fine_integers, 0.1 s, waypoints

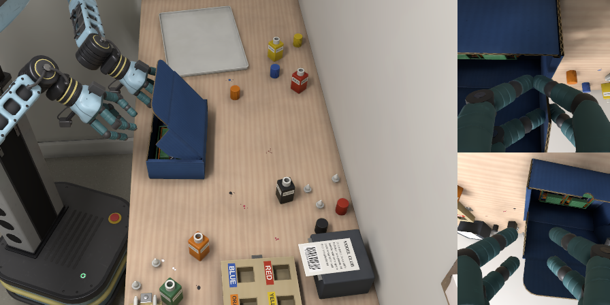R 382 -43 1001, 70 23 -68, -42 90 -12, 32, tips 18 -24 131, 19 24 131, -19 23 131, -19 -24 131. L 399 144 923, 72 22 -66, -30 95 -1, 0, tips 19 6 131, 19 -7 130, -19 6 122, -19 22 132. Base. Camera 869 -771 1903, -20 61 -77, 95 31 0
38243,-4339,100128,-5611,22446,762,3213,1821,-2427,13145,1857,2406,13082,-1857,2333,13076,-1857,-2436,13093,39864,14389,92285,-3540,22653,1449,0,1859,572,13056,1857,-708,13046,-1857,632,12165,-1857,2239,13166,0,0,0

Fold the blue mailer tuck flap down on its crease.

38533,-3322,101415,-8250,21916,-131,3257,1821,-2447,13099,1857,2358,13072,-1857,2326,13082,-1857,-2449,13082,39875,14383,92259,-3442,22680,1382,0,1859,353,12971,1857,-325,12886,-1857,831,12082,-1857,1785,13065,-14,-18,0
